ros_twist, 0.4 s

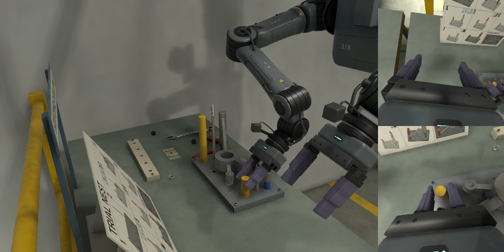R 507 16 70, 75 0 -66, 0 -100 -1, 36. L 571 317 242, 66 -9 -74, -13 -99 0, 92. Camera 919 677 587, -32 -86 -40, -92 38 -6

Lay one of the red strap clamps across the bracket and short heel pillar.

right_twist: {linear: {x: -0.007, y: 0.000, z: 0.062}, angular: {x: 0.00, y: 0.00, z: 0.00}}
right_gripper: {position: 0.036}
left_twist: {linear: {x: 0.000, y: 0.000, z: 0.000}, angular: {x: 0.00, y: 0.00, z: 0.00}}
left_gripper: {position: 0.092}
